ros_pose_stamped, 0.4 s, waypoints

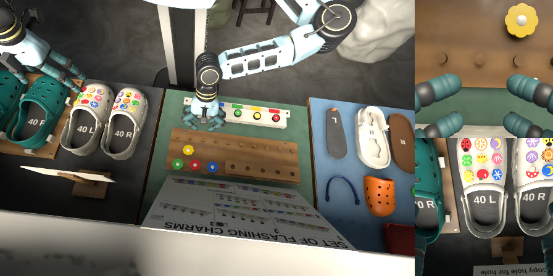R 466 -211 239, 0 0 -100, 0 100 0, 112, tips 19 -66 131, 19 66 131, -19 66 131, -19 -66 131. L 448 172 48, 33 3 -94, 7 -100 -1, 33, tips 19 24 109, 19 -24 109, -19 -25 109, -19 24 109. Base. Camera 735 189 710, -36 0 -93, -15 99 6
right_pose: {position: {x: 0.4655, y: -0.2109, z: 0.2394}, orientation: {x: 0.000, y: -1.000, z: 0.000, w: 0.001}}
right_gripper: {position: 0.1117}
right_thumb: {thumb_x: 0.0186, thumb_y: -0.0659, thumb_z: 0.1312}
right_index: {index_x: 0.0186, index_y: 0.0657, index_z: 0.1312}
right_middle: {middle_x: -0.0186, middle_y: 0.0657, middle_z: 0.1312}
right_ring: {ring_x: -0.0186, ring_y: -0.0657, ring_z: 0.1312}
left_pose: {position: {x: 0.4480, y: 0.1719, z: 0.0482}, orientation: {x: -0.985, y: -0.035, z: -0.168, w: 0.009}}
left_gripper: {position: 0.0326}
left_thumb: {thumb_x: 0.0186, thumb_y: 0.0243, thumb_z: 0.1094}
left_index: {index_x: 0.0186, index_y: -0.0244, index_z: 0.1093}
left_middle: {middle_x: -0.0186, middle_y: -0.0248, middle_z: 0.1090}
left_ring: {ring_x: -0.0186, ring_y: 0.0244, ring_z: 0.1089}
base: {forward: 0.0000, left: 0.0000, turn_left: 0.000}

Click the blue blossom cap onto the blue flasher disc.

right_pose: {position: {x: 0.4653, y: -0.2111, z: 0.2395}, orientation: {x: 0.000, y: -1.000, z: 0.000, w: 0.001}}
left_pose: {position: {x: 0.5765, y: 0.2236, z: 0.0438}, orientation: {x: -0.983, y: -0.062, z: -0.171, w: 0.014}}
left_gripper: {position: 0.0329}
left_thumb: {thumb_x: 0.0186, thumb_y: 0.0247, thumb_z: 0.1088}
left_index: {index_x: 0.0186, index_y: -0.0246, index_z: 0.1087}
left_ring: {ring_x: -0.0186, ring_y: 0.0246, ring_z: 0.1090}
base: {forward: 0.0000, left: -0.0001, turn_left: 0.000}
